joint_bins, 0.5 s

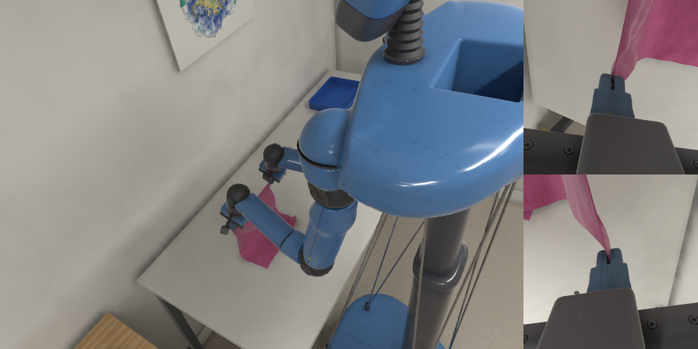R joints -19 10 95 -20 -89 -71, 552 -135 995, 35 -24 -90, 93 0 36, 2. L joints -12 7 100 -2 -85 -79, 550 126 994, 36 -4 -93, -93 0 -36, 2. Torso joints 838. Base. Camera -194 735 2086, 50 -54 -68, -82 -55 -16

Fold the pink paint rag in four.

114 127 162 100 98 129 0 125 123 172 123 103 128 1 128 128 128 128
